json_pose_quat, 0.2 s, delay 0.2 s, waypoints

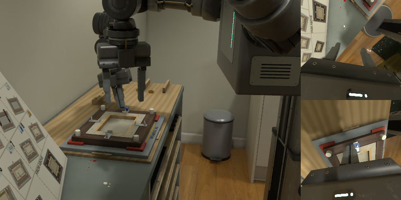R 467 -172 71, -20 4 -98, -97 14 21, 3. L 396 250 236, 0 0 -100, -96 -28 0, 64. Base. Camera 300 968 472, 5 -95 -32, -100 -5 1
{"right": {"position": [0.467, -0.172, 0.071], "rotation": [0.065, 0.651, -0.752, -0.082], "gripper": 0.003}, "left": {"position": [0.396, 0.250, 0.236], "rotation": [0.002, 0.801, -0.598, 0.000], "gripper": 0.064}, "base": [0.000, 0.000, 0.000]}

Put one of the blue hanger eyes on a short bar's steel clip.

{"right": {"position": [0.466, -0.171, 0.064], "rotation": [0.068, 0.652, -0.751, -0.077], "gripper": 0.000}}
